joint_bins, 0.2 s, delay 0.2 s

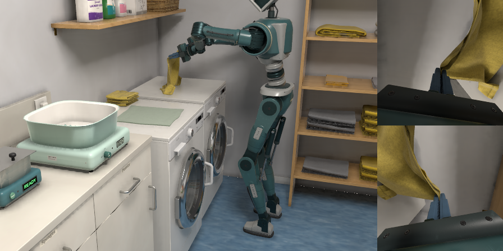R joints 68 35 -72 92 11 -52 -30, 685 -136 261, 94 12 -32, 30 17 94, 2. L joints 99 14 -120 89 23 -71 31, 656 66 239, 94 13 -33, -30 -17 -94, 3. Torso joints 478. Base. Camera -646 2468 703, 42 -85 -32, -90 -44 0

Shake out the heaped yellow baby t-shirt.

133 120 124 129 126 113 121 0 125 138 130 136 121 131 138 0 128 128 128 128
